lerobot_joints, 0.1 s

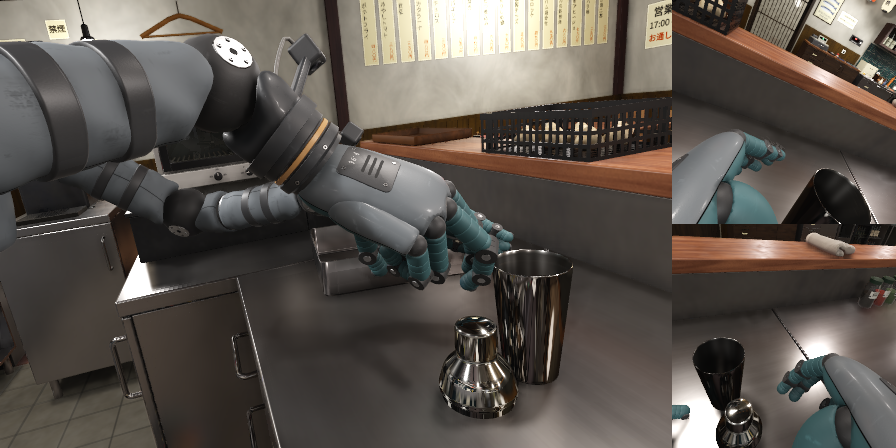R joints 82 36 -80 93 -132 68 -84, 591 -78 174, 19 41 -89, 91 -42 0, 65, tips 15 7 125, 24 87 126, 6 88 125, -10 40 66, -21 39 59. L joints 46 20 -39 71 23 -31 91, 679 67 131, 48 -75 -44, -84 -54 0, 96, tips 15 12 123, 21 -102 125, 4 -107 125, -13 -107 121, -29 -104 102. Torso joints 727. Camera 533 -424 316, -4 96 -26, 99 0 -12
{"right_j1.pos": 82.4, "right_j2.pos": 35.5, "right_j3.pos": -80.1, "right_j4.pos": 92.5, "right_j5.pos": -131.9, "right_j6.pos": 67.7, "right_j7.pos": -84.2, "right_grip.pos": 68, "right_thumb_x.pos": 15.3, "right_thumb_y.pos": 7.1, "right_thumb_z.pos": 124.5, "right_index_x.pos": 23.8, "right_index_y.pos": 86.8, "right_index_z.pos": 125.6, "right_middle_x.pos": 6.3, "right_middle_y.pos": 87.7, "right_middle_z.pos": 125.4, "right_ring_x.pos": -9.9, "right_ring_y.pos": 40.0, "right_ring_z.pos": 66.3, "right_little_x.pos": -21.4, "right_little_y.pos": 39.2, "right_little_z.pos": 59.4, "left_j1.pos": 45.7, "left_j2.pos": 19.9, "left_j3.pos": -38.7, "left_j4.pos": 70.5, "left_j5.pos": 23.2, "left_j6.pos": -31.4, "left_j7.pos": 90.8, "left_grip.pos": 100, "left_thumb_x.pos": 14.9, "left_thumb_y.pos": 12.1, "left_thumb_z.pos": 123.0, "left_index_x.pos": 21.3, "left_index_y.pos": -102.3, "left_index_z.pos": 125.4, "left_middle_x.pos": 4.2, "left_middle_y.pos": -106.7, "left_middle_z.pos": 125.1, "left_ring_x.pos": -12.7, "left_ring_y.pos": -107.0, "left_ring_z.pos": 121.2, "left_little_x.pos": -28.5, "left_little_y.pos": -104.4, "left_little_z.pos": 102.3, "t1.pos": 727.1}

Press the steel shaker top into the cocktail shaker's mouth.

{"right_j1.pos": 77.3, "right_j2.pos": 33.9, "right_j3.pos": -80.1, "right_j4.pos": 90.8, "right_j5.pos": -140.5, "right_j6.pos": 63.9, "right_j7.pos": -73.5, "right_grip.pos": 69, "right_thumb_x.pos": 15.3, "right_thumb_y.pos": 6.2, "right_thumb_z.pos": 124.5, "right_index_x.pos": 23.7, "right_index_y.pos": 87.1, "right_index_z.pos": 125.6, "right_middle_x.pos": 6.0, "right_middle_y.pos": 87.5, "right_middle_z.pos": 125.3, "right_ring_x.pos": -10.1, "right_ring_y.pos": 40.1, "right_ring_z.pos": 66.6, "right_little_x.pos": -21.1, "right_little_y.pos": 39.1, "right_little_z.pos": 59.3, "left_j1.pos": 43.9, "left_j2.pos": 18.7, "left_j3.pos": -37.4, "left_j4.pos": 68.9, "left_j5.pos": 21.6, "left_j6.pos": -27.7, "left_j7.pos": 91.5, "left_grip.pos": 100, "left_thumb_x.pos": 14.9, "left_thumb_y.pos": 12.1, "left_thumb_z.pos": 123.0, "left_index_x.pos": 21.4, "left_index_y.pos": -105.5, "left_index_z.pos": 124.1, "left_middle_x.pos": 4.2, "left_middle_y.pos": -106.7, "left_middle_z.pos": 125.1, "left_ring_x.pos": -12.7, "left_ring_y.pos": -107.2, "left_ring_z.pos": 121.1, "left_little_x.pos": -28.4, "left_little_y.pos": -104.5, "left_little_z.pos": 102.3, "t1.pos": 727.2}
